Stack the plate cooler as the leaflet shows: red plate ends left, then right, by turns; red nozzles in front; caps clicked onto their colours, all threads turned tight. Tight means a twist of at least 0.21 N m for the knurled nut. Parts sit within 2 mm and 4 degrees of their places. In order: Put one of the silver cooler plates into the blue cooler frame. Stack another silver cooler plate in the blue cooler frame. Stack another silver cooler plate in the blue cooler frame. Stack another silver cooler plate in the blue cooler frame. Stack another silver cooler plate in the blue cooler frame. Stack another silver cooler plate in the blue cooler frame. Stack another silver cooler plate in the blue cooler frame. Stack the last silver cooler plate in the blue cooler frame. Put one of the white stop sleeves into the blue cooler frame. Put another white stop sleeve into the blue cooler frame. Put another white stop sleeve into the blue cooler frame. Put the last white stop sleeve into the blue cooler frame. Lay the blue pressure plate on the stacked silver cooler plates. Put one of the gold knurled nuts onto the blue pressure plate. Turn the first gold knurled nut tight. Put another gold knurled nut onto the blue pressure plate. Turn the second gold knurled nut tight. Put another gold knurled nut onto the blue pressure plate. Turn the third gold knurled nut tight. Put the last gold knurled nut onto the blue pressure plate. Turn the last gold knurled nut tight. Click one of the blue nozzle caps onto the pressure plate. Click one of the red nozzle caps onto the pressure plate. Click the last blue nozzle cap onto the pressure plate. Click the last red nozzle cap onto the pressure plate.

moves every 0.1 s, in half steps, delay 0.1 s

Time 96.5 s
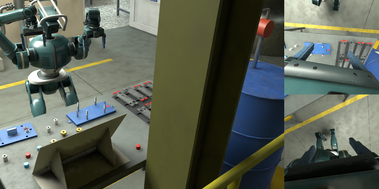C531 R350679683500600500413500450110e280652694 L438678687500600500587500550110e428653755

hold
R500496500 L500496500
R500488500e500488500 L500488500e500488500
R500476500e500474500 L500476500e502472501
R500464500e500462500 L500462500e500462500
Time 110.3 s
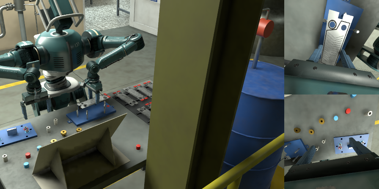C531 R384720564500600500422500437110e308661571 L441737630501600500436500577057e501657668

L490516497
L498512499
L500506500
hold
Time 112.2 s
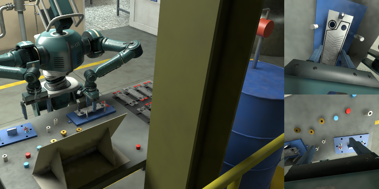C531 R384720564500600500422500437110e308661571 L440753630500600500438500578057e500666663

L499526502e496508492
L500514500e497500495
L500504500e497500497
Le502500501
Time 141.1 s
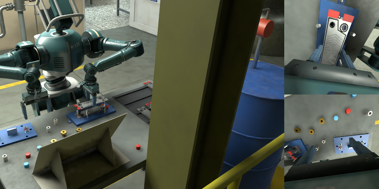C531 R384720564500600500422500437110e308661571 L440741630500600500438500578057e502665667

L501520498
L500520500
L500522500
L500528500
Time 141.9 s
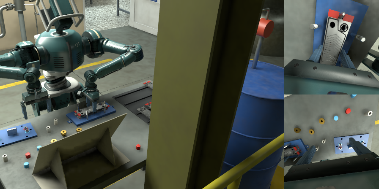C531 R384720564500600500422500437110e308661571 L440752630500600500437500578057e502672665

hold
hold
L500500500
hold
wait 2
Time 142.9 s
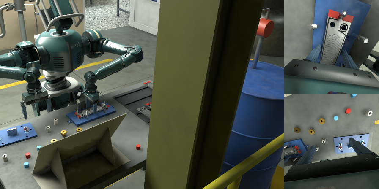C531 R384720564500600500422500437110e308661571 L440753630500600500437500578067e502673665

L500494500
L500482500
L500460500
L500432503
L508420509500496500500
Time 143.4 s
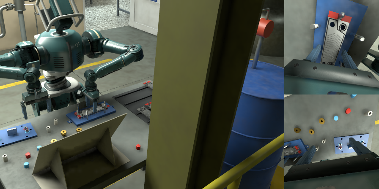C531 R384720564500600500422500437110e308661571 L440744630500600500437500578067e502668667

L525434523500488500500
L548456542500478500500
L574480561500468500500
L590494576500460500517e544498636
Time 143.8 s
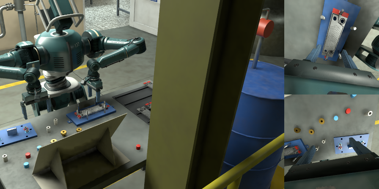C531 R384720564500600500422500437110e308661571 L450734639500600499426500567067e509662683

L598500585503454500500e534506654
L601500588503454500500e517518669
L603502589501454498500e498530676
L604502590501454498500e477536677
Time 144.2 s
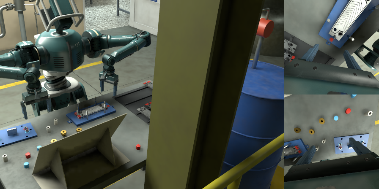C531 R384720564500600500422500437110e308661571 L469733655500600499409500541084e513666720

L604500590501454498500
L604502590501454498500
L604502588501454498500
L607500587503452500500
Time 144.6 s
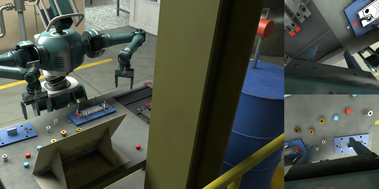C531 R384720564500600500422500437110e308661571 L495733677500600499400500503084e501676753

L606502589503454500500e436540575
L607502590501454498500e443538557
L606500589501454498500e457528537
L606500589501452498500
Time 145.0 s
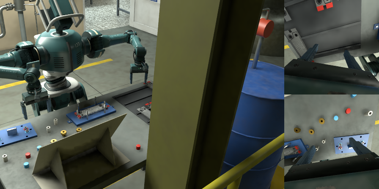C531 R384720564500600500422500437110e308661571 L515733694500600499404499472084e488684766

L603502586501454498500
L592504577503460500500
L573512559503470500500
L550522540503480497500e501504498
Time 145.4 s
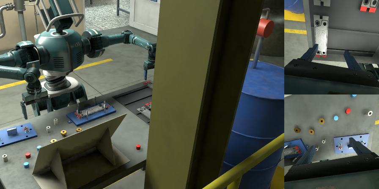C531 R384720564500600500422500437110e308661571 L535734712499600499418499443084e486684768

L526536521503490497500
L512542507501496498500
L504532501
L503516500
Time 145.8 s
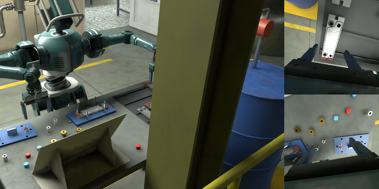C531 R384720564500600500422500437110e308661571 L540742716500600500422500437084e486684768

hold
hold
L500500500
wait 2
L500510500500500500485
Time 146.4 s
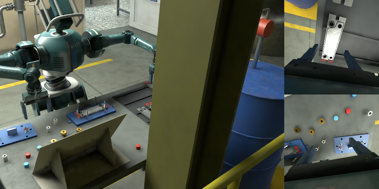C531 R384720564500600500422500437110e308661571 L540743716500600500422500438084e486684768

L502520501
L502532501
L502540501
L502538501
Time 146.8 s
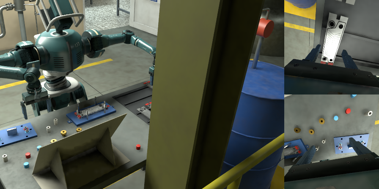C531 R384720564500600500422500437110e308661571 L541750716500600500422500438069e487683767

L500532500
L500526500e503506497
L500522500
L500514500
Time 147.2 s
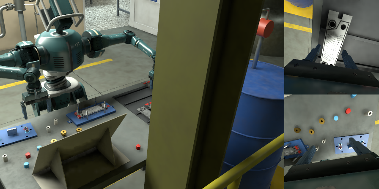C531 R384720564500600500422500437110e308661571 L541756716500600500422500438069e488684767

L500506500
hold
hold
L500500500
hold
hold
L500500500500500500484
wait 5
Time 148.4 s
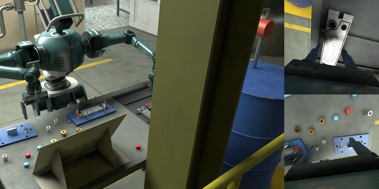C531 R384720564500600500422500437110e308661571 L541757716500600500422500438069e488684767

hold
hold
hold
L500500500500500500495
L500492500
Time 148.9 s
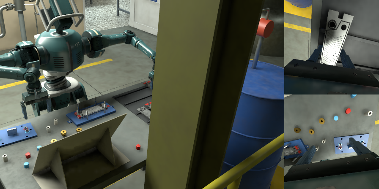C531 R384720564500600500422500437110e308661571 L541757716500600500422500438057e488684767

L500478500
L497456497
L494432495500502500500
L480432484500508500500
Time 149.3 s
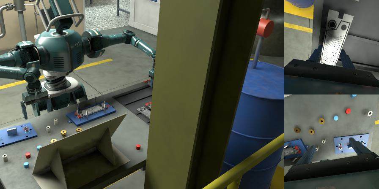C531 R384720564500600500422500437110e308661571 L540750715500600500422500438057e486684768

L461452466499518502500
L439474445500528500500e501504498
L417488427500538500500e507500495
L403492416500544500500e518496484
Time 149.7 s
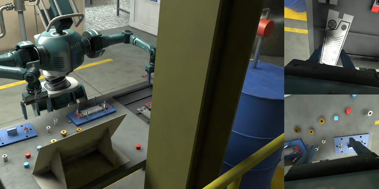C531 R384720564500600500422500437110e308662571 L527740704501600500411501455057e486684768

L396494412500546503500e530488476
L396494412499546502500
L397494411499546502500
L396494410499546502500
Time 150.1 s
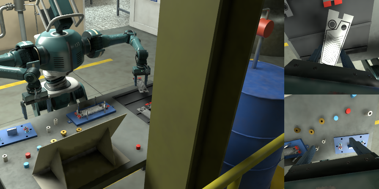C531 R384720564500600500422500437110e308661571 L505739685501600500401501489057e495680760

L396494410499546502500
L397494411499546502500
L396494410500546503500e563450353
L396494410499546502500e549448339
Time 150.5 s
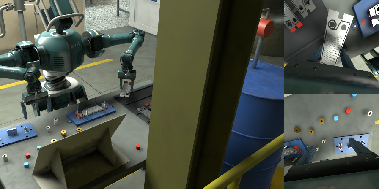C531 R384720565500600500422500437110e308662571 L485738668501600500402501520057e510670734

L397494411499546502500
L394494408499548502500
L395494407499548502500
L397494411499544502500e466482333
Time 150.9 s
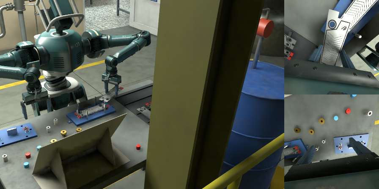C531 R384720564500600500422500437110e308661571 L459736646501600500417501557057e513663696

L403496416499542502500e454486354
L419500429499536502500e453494387
L441504449499526502500
L464510468499514502500
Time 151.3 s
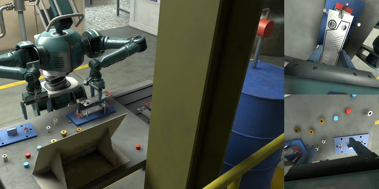C531 R384720564500600500422500437110e308662571 L442736632501600500435500576057e503661670

L484518485499506502500
L497516495
L501508498
L500504500
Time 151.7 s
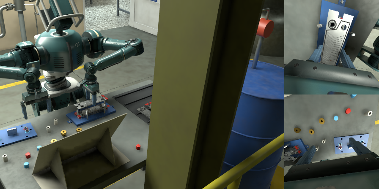C531 R384720564500600500422500437110e308662571 L440739630500600499437500578057e502663667

hold
hold
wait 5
L501500498
hold
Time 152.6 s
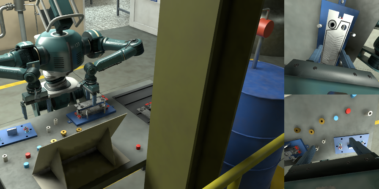C531 R384720564500600500422500437110e308662571 L440739630500600499437500578057e502663667

hold
hold
L500504500
L499508502
L499516502
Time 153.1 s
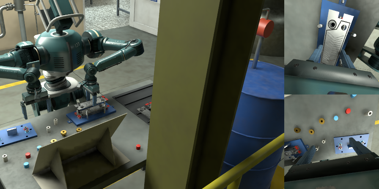C531 R384720564500600500422500437110e308662571 L440740630500600499437500578057e502664667

L499520502502502501500
L499520502
L500518500
L500522500
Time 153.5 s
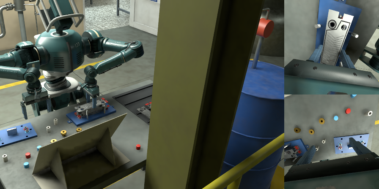C531 R384720564500600500422500437110e308662571 L440745630499600500438500578057e502667666

L500526500
L500530500
L500528500
L500518500
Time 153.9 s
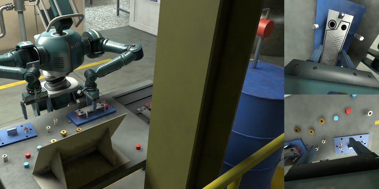C531 R384720564500600500422500437110e308662571 L440751630499600500438499578057e502671665

hold
hold
L500500500
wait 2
L500500500501500498510
hold
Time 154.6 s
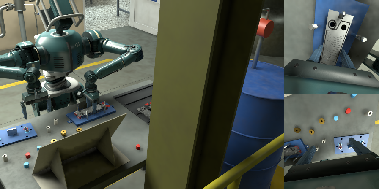C531 R384720564500600500422500437110e308662571 L440752630500600501438500578062e502671665

hold
hold
L500492500
L500476500
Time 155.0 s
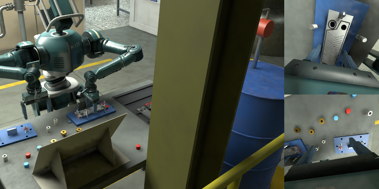C531 R384720564500600500422500437110e308662571 L440750630500600501438500578067e501671665

L504458498500498500500
L511442499500494500500
L531446500500484500500e517460537
L560466500500470500500e527476553
